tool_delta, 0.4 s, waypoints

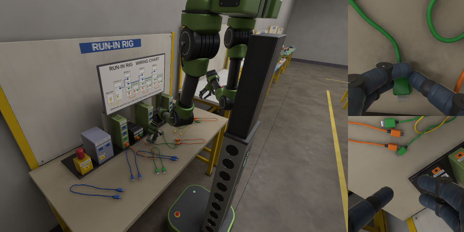R 287 596 1385, -37 91 18, -85 -26 -45, 28, tips 0 -23 146, 12 22 147, -12 22 147. L -128 812 1017, -10 99 7, -60 0 -80, 5, tips 0 10 144, 12 -3 142, -12 -20 148. Base. Camera 843, 2 50 87, 100 -5 0

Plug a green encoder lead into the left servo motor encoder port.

R500500500t500500500i500501500m500500500 L504500511500500500507t500504500i500496500m500496500 B500500500
